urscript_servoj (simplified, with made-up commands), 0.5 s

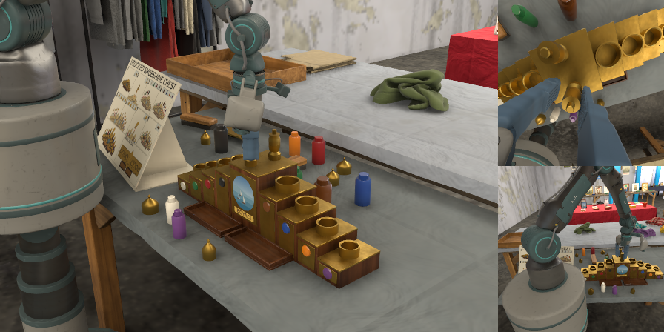R joints 42 42 107 0 32 164, 429 -353 905, -1 1 -100, -43 -90 0, 36. Torso joints 252. Base. Camera -51 -1373 1340, 39 84 -38, 90 -43 -3
servoj([0.7254, 0.7319, 1.8593, 0.0032, 0.5548, 2.8538])
rq_move(154)
set_torso([0.252])
set_base([0.000, 0.000, 0.0000])

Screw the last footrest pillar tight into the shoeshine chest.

servoj([0.7123, 0.7415, 1.8220, 0.0003, 0.5807, 1.8908])
set_base([0.000, 0.000, 0.0001])
